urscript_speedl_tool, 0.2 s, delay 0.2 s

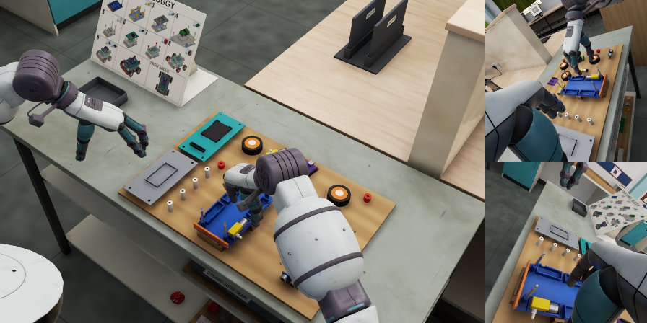R -1 1018 815, 4 100 1, -58 1 82, 44, tips 21 14 154, 21 103 155, 9 55 93. L -316 920 909, 0 100 1, -99 0 -13, 119, tips 21 14 152, 30 -130 154, 6 -130 154. Base. Camera 1905, 0 72 69, 100 0 0

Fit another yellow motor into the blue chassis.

speedl(in_tool([-0.084, -0.009, 0.012, 0.22, -0.28, 1.05]), a=5) # right
rq_move(146) # right
set_thumb([0.000, 0.000, 0.000]) # right
set_index([0.000, 0.000, 0.000]) # right
set_middle([0.000, 0.000, 0.000]) # right
speedl(in_tool([0.000, 0.000, 0.000, 0.00, 0.00, 0.00]), a=5) # left
rq_move(0) # left
set_thumb([0.000, 0.000, 0.000]) # left
set_index([0.000, 0.000, 0.000]) # left
set_middle([0.000, 0.000, 0.000]) # left
set_base([0.000, 0.000, 0.00])
